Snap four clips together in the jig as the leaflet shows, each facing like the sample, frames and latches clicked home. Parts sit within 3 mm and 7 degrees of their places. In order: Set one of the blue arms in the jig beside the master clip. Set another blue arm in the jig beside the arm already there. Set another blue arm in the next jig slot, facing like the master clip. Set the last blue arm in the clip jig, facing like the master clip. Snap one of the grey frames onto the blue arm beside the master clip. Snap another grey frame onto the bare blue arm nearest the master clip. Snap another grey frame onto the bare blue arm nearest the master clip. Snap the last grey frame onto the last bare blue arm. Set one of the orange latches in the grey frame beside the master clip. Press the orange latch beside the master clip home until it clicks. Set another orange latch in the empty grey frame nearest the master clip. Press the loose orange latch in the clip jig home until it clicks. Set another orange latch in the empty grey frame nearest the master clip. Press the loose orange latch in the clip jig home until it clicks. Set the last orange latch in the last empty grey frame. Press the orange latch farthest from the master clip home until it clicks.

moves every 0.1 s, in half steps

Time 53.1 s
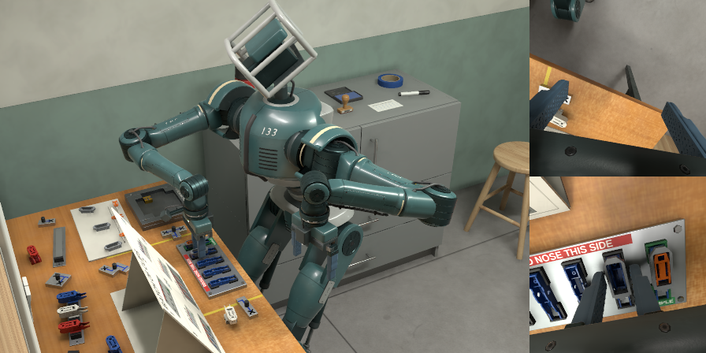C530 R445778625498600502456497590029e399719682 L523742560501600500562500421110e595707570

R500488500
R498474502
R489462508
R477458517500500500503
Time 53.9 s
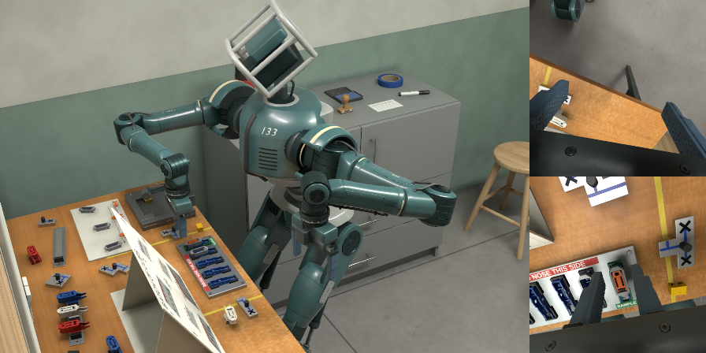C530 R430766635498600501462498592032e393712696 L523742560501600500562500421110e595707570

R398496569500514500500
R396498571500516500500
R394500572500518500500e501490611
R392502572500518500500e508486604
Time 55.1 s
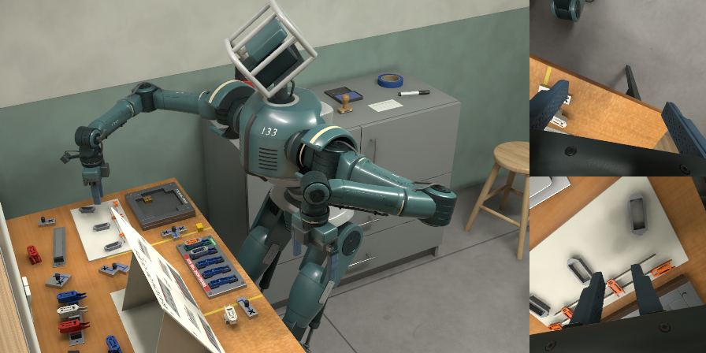C530 R361766684500600501497499600032e398709748 L523742560501600500562500421110e595707570

R419522554500508500500e501496504
R442528537500504502500
R466528521
R487524508
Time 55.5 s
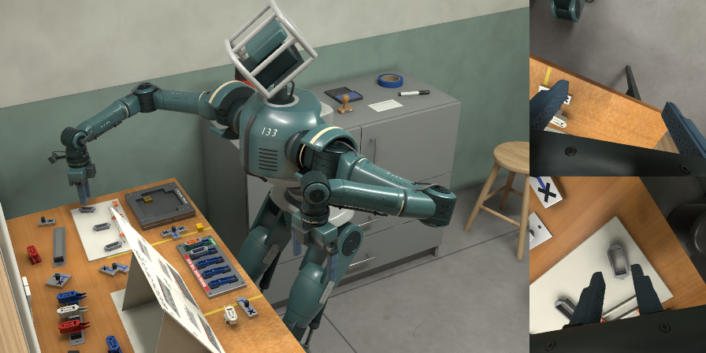C530 R351772691500600500500500600032e399709748 L523742561501600500562500421110e595707570

R496516501
hold
R500502500
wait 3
R500504500
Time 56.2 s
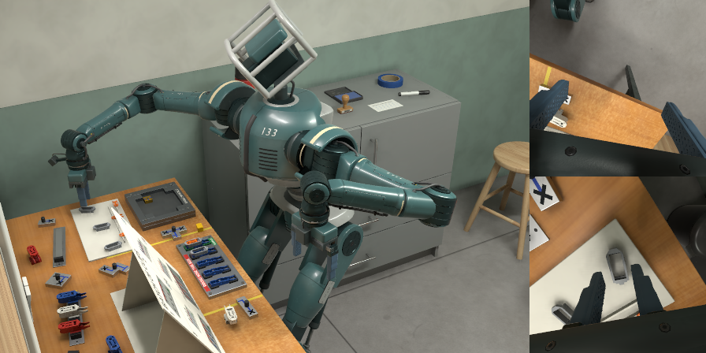C530 R350773691500600501500499600032e399710748 L523742560501600500562500421110e595707570

R500510500
R502520500
R502526500
R502526500
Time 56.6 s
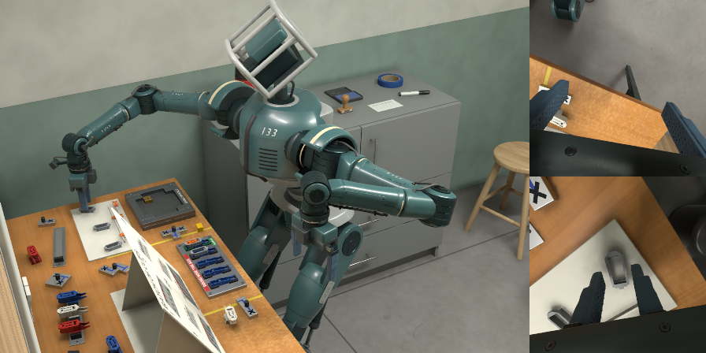C530 R351777691500600501500499600032e399711748 L523742560501600500562500421110e595707570

R500520500
R500514500
R500510500
hold
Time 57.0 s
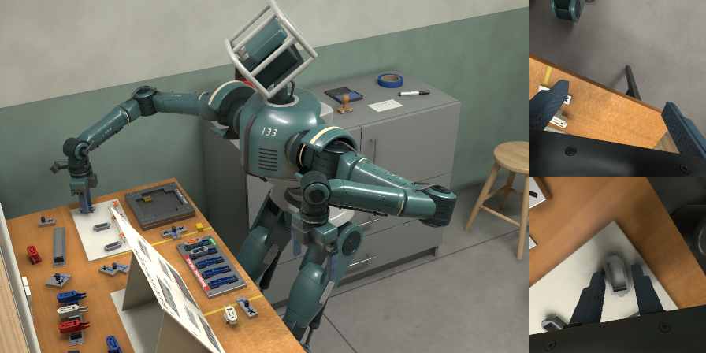C530 R351780691500600501500499600032e398712747 L523742560501600500562500421110e595707570

R500504500
R500502500500500500487
hold
hold
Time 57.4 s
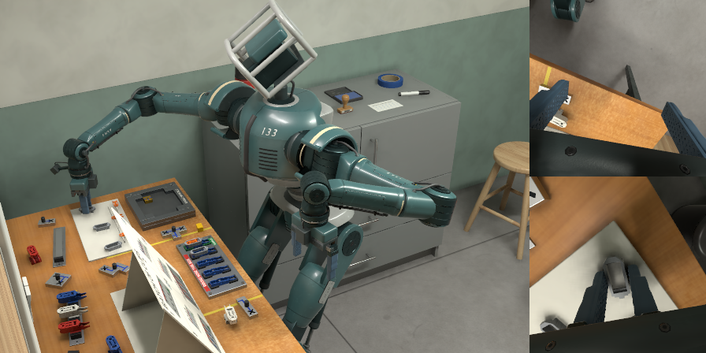C530 R350781691500600501500499600026e398712747 L523742560501600500562500421110e595707570

hold
hold
R500500500500500500496
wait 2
R500486500500500500492
R502472498
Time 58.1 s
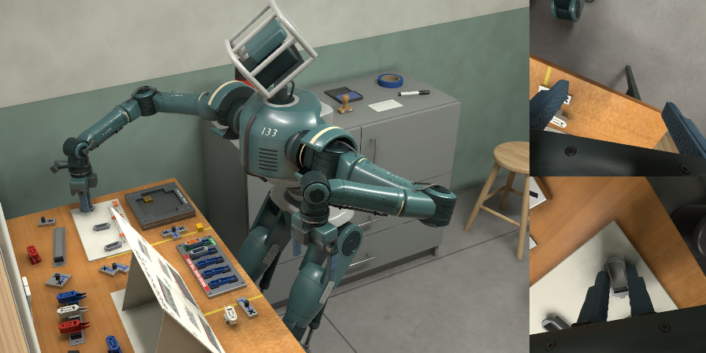C530 R351779691500600501500499600021e398712747 L523742560501600500562500421110e595707570

R509458493
R516452488
R530452476500498500500
R548460465500496500500
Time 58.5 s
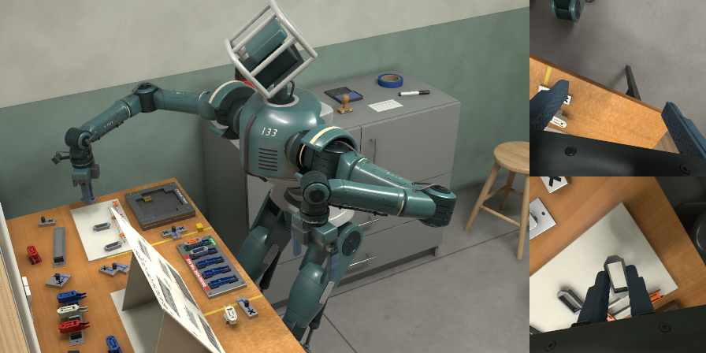C530 R356769687499600501499499600021e399709748 L523742560501600500562500421110e595707570

R562472453500492500500
R573480445500490500500
R587488437500488498500
R596496430500486498500
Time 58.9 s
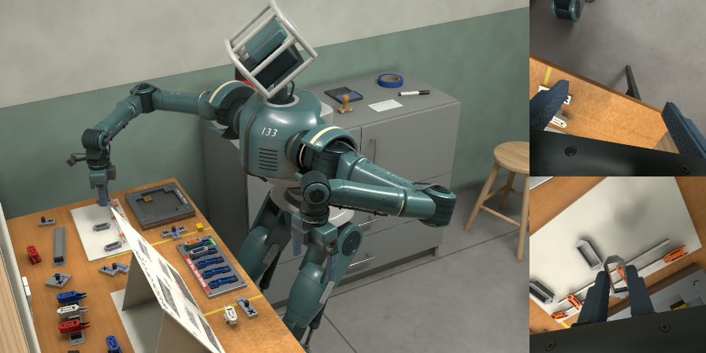C530 R372765674499600501491499600021e398709746 L523742560501600500562500421110e595707570

R601500425500486500500e483500455
R605500423500486500500e480498444
R605500421500484498500
R603500423500484498500
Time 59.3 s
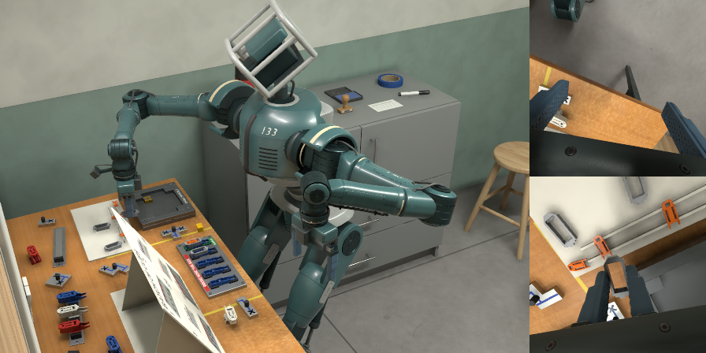C530 R394765657499600501480498598021e393709734 L523742560501600500562500421110e595707570

R603500423500486500500
R603500423500486500500
R603500423500484500500
R603500423500484498500e505500387
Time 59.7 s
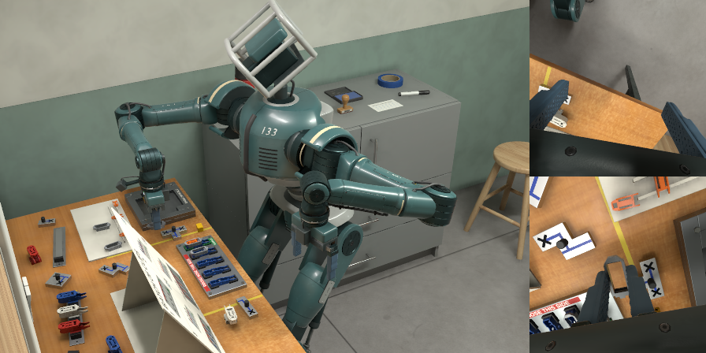C530 R417765640498600502469498595021e391711712 L523742560501600500562500421110e595707570

R605500423500486498500
R603500423498486500500
R601506425498486500500
R597510426500488500500
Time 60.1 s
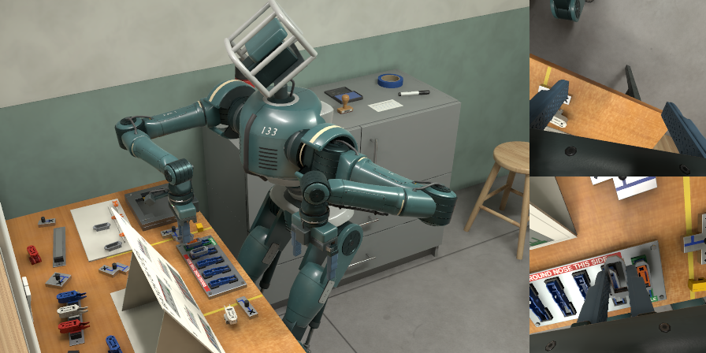C530 R439766623498600501459498591021e396712687 L523742560501600500562500421110e595707570

R583516438500492500500
R562522453
R537524471498498500500
R516522486
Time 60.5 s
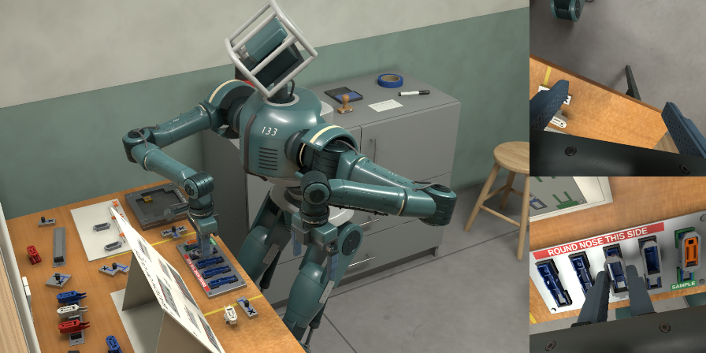C530 R450771614497600502456498590021e404715672 L523742560501600500562500421110e595707570

R505516497
hold
R500502500
hold
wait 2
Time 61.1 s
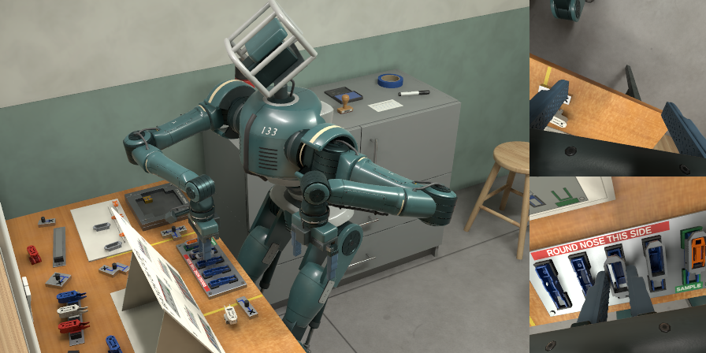C530 R450772614498600501456498590021e404716671 L523742560501600500562500421110e595707570

R500504500
R500510502502500498500
R500514502
R500514500
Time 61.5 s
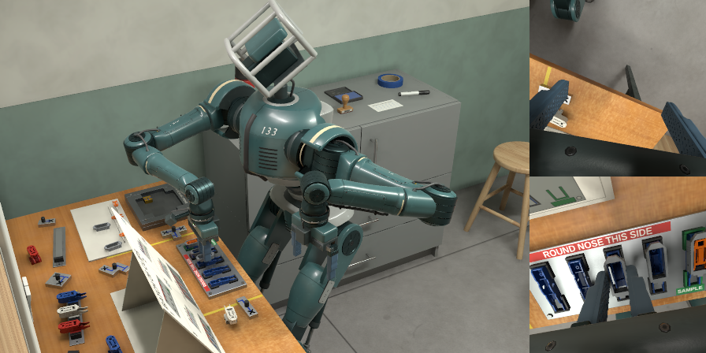C530 R450775614498600502456497590021e405717671 L523742560501600500562500421110e595707570

R502512500
R502510500
R500508500
R498506500
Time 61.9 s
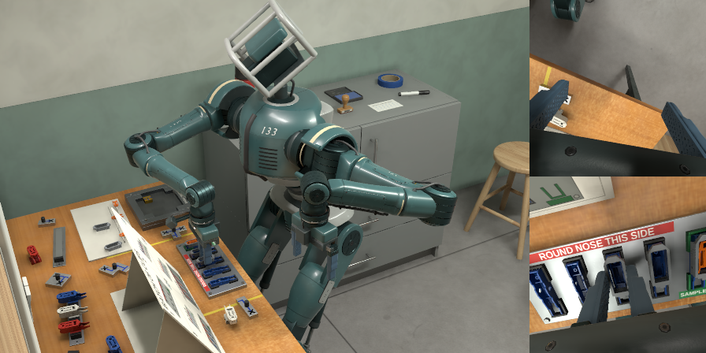C530 R450777614498600502456497590021e405718671 L523742560501600500562500421110e595707570

R500504500
hold
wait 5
R500506500500500500490
R500512502
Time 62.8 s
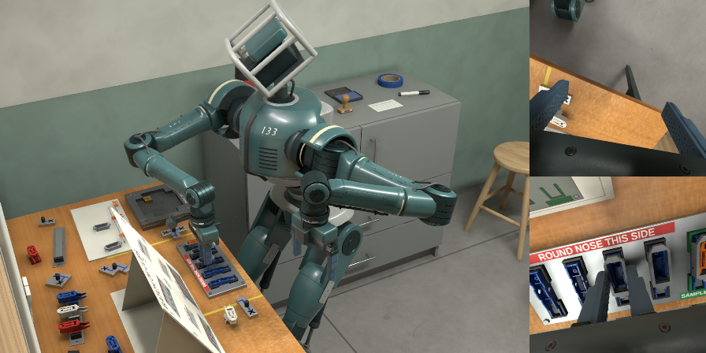C530 R450777614498600502456497590021e405718671 L523742561501600500562500421110e595707570

R500516502
R500522502
R499528504
R499532504
